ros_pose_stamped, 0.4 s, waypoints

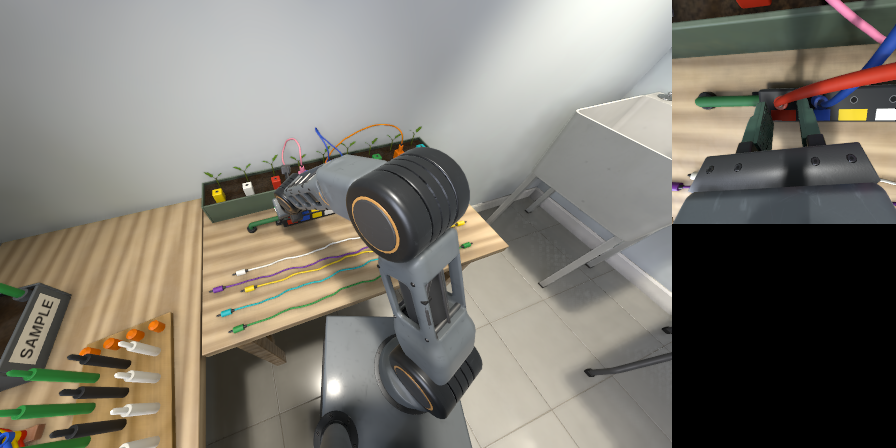R 472 319 63, 44 24 -86, 46 -89 -2, 32. Base. Head 1 53. Camera 14 168 603, 60 1 -80, 2 -100 0
pose: {position: {x: 0.4723, y: 0.3185, z: 0.0627}, orientation: {x: -0.938, y: -0.226, z: -0.253, w: 0.069}}
gripper: {position: 0.0318}
base: {forward: 0.0000, left: 0.0000, turn_left: 0.000}
head: {pan: 0.017, tilt: 0.924}

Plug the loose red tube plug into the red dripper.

pose: {position: {x: 0.4623, y: 0.3135, z: 0.0744}, orientation: {x: -0.938, y: -0.226, z: -0.253, w: 0.069}}
gripper: {position: 0.0324}
